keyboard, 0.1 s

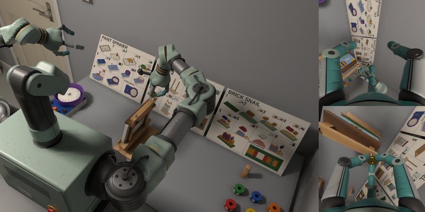R 31 809 911, -18 98 12, 54 0 84, 18, tips 0 -15 145, 15 9 146, -15 8 146. L -335 628 1001, 50 58 65, -19 -66 73, 82, tips 0 49 147, 42 -24 147, -42 -24 147. Camera 1129, 5 70 71, 100 -7 0

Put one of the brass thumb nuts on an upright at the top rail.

R> x15 L> x1
